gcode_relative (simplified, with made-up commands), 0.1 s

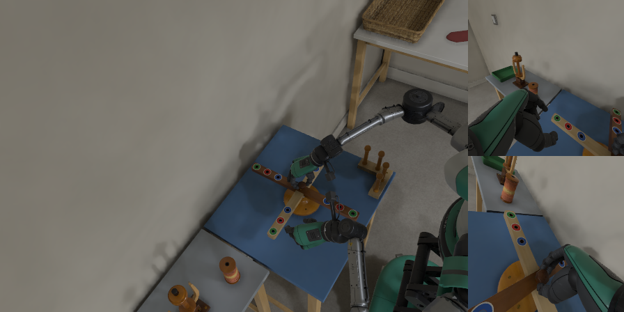R 599 -67 119, -1 0 -100, 90 45 -1, 22, tips 14 27 124, 24 64 126, 6 63 125, -10 40 59, -21 40 53. L 534 146 233, 45 -45 -77, -71 -71 0, 28, tips 16 -17 125, 16 -77 126, 7 -43 74, -10 -40 66, -21 -39 59. Base. Camera 314 674 1401, 36 -48 -80, -89 -43 -15

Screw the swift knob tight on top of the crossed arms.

T1 G91 G1 X0.0 Y-0.2 Z-0.5 A0.0 B-0.1 C-11.8 S6.7
T2 G91 G1 X0.0 Y0.0 Z0.0 A0.0 B0.0 C0.0 S27.9
